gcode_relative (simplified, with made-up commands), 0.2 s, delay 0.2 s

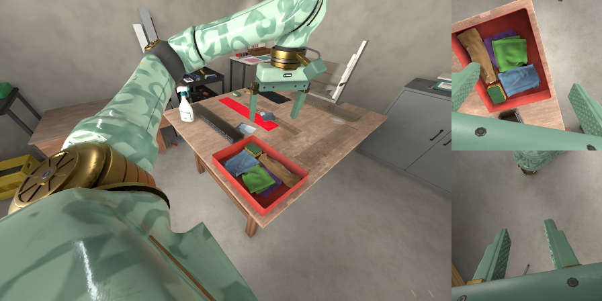R 459 -201 371, -32 0 -95, 35 93 -12, 41. L 438 267 454, 1 0 -100, -83 56 0, 106. Base. Head 50 42. Camera 100 64 660, 48 57 -67, 77 -64 0

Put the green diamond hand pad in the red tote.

M100 (base) -14.8 33.5 -4.9
